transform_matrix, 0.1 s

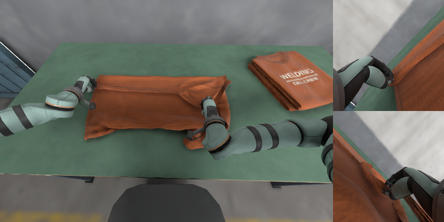R 484 -152 36, 60 -5 -80, 79 -8 61, 1, tips 14 35 103, 17 48 105, 3 48 104. L 600 337 29, 55 0 -84, -84 0 -55, 0, tips 13 -37 102, 17 -48 104, 4 -47 104. Base. Head 0 45. Camera 186 1 470, 53 0 -85, 0 -100 0
right matrix: 0.095 0.792 0.604 0.484 0.995 -0.078 -0.054 -0.152 0.004 0.606 -0.795 0.036; gripper: 0.001; thumb: 0.014 0.035 0.103; index: 0.017 0.048 0.105; middle: 0.003 0.048 0.104
left matrix: -0.002 -0.838 0.546 0.600 -1.000 0.001 -0.003 0.337 0.002 -0.546 -0.838 0.029; gripper: 0.000; thumb: 0.013 -0.037 0.102; index: 0.017 -0.048 0.104; middle: 0.004 -0.047 0.104
base: 0.000 0.000 0.000
head: 0.001 0.786

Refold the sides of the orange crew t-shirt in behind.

right matrix: 0.095 0.798 0.596 0.478 0.995 -0.078 -0.055 -0.152 0.002 0.598 -0.801 0.032; gripper: 0.000; thumb: 0.015 0.046 0.098; index: 0.017 0.038 0.101; middle: 0.003 0.046 0.103
left matrix: 0.006 -0.843 0.538 0.597 -1.000 -0.007 0.002 0.338 0.002 -0.538 -0.843 0.027; thumb: 0.014 -0.045 0.099; index: 0.017 -0.041 0.101; middle: 0.004 -0.044 0.102
head: 0.001 0.784
